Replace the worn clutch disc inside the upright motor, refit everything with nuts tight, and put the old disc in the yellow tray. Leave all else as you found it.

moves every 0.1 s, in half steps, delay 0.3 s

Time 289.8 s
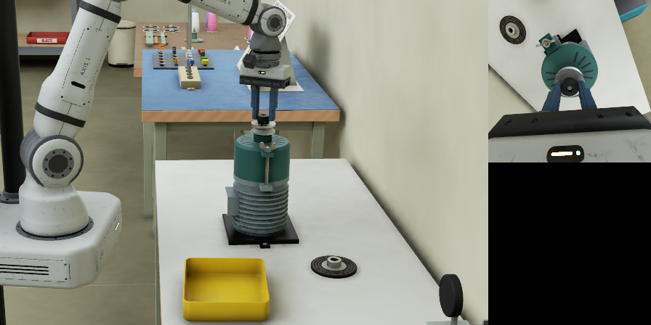C518 R516629715500600500411500545030e436543676

hold
R500500500500492500500
R500500500500454500500
R500500500500414500500
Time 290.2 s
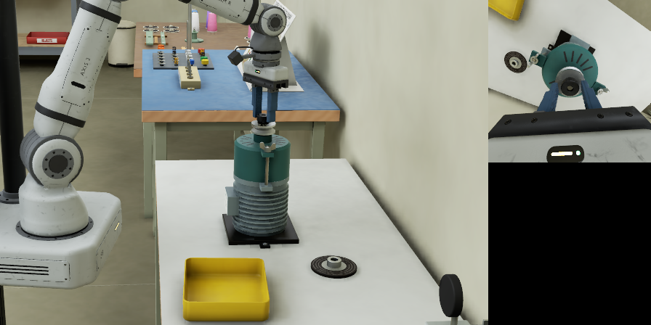C518 R516629715500600500437500578040e436543676

R498500499500392500500
R498500499500386500500
R500500500500386500500
R499500502500386500500
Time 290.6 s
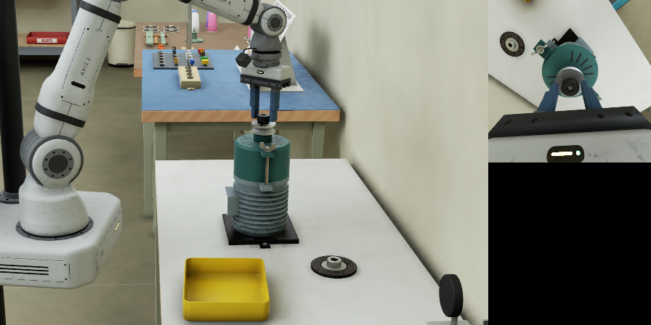C518 R516629715500600500407500537040e436543676

R500500500500386500500
R500498500500386500500
R500498500500386500500
R500500500500386500500
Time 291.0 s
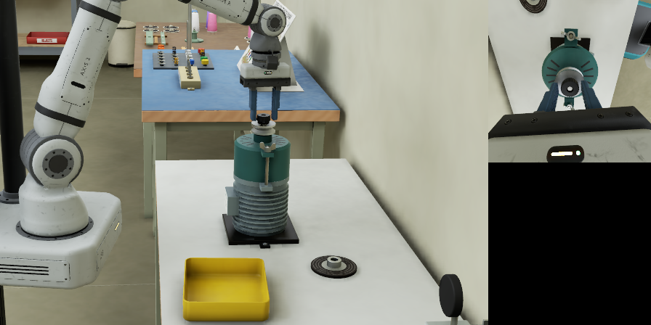C518 R516629715500600500405500467040e436543676

R500500500500388500500
R500500500500398500480
R500500500500432500500
R500500500500470500500
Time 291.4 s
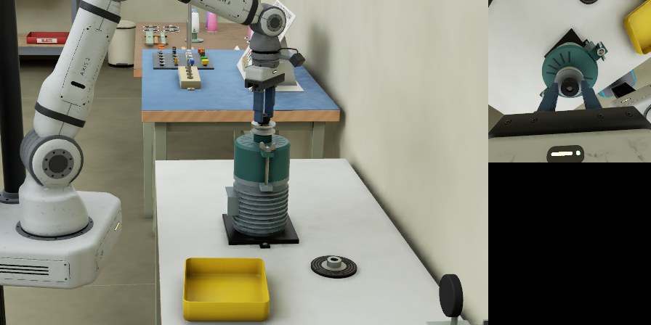C518 R516629715500600500459500409040e436543676

hold
hold
R500500500500500500500
hold
